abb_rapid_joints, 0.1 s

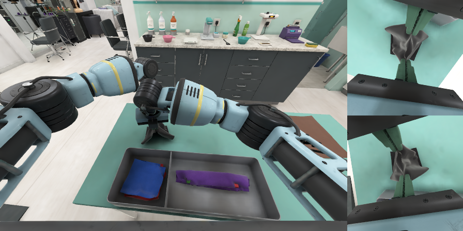R joints 100 0 -80 82 -118 93 69, 514 81 933, 24 5 -97, 16 -99 -1, 2. L joints 113 11 -96 53 102 -91 -130, 596 96 932, -18 -4 -98, -15 99 -1, 2. Torso joints 435. Base. Head 0 46. Camera 179 0 1347, 70 0 -72, 0 -100 0
T_ROB_R: MoveAbsJ [100.3,0.3,-79.6,82.0,-117.6,92.6,69.4], vmax, fine, tool0;
T_ROB_R: g_MoveTo 2.1;
T_ROB_L: MoveAbsJ [112.7,11.2,-95.7,53.4,101.6,-91.2,-129.6], vmax, fine, tool0;
T_ROB_L: g_MoveTo 2.5;
Set_torso [434.9];
Set_base [0.0,0.0,0.0];
Set_head [0.0,45.9];

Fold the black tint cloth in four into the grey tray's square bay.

T_ROB_R: MoveAbsJ [101.5,2.1,-79.1,84.4,-115.3,92.4,62.1], vmax, fine, tool0;
T_ROB_R: g_MoveTo 3.0;
T_ROB_L: MoveAbsJ [113.7,14.4,-94.6,58.1,102.4,-91.2,-119.5], vmax, fine, tool0;
T_ROB_L: g_MoveTo 3.5;
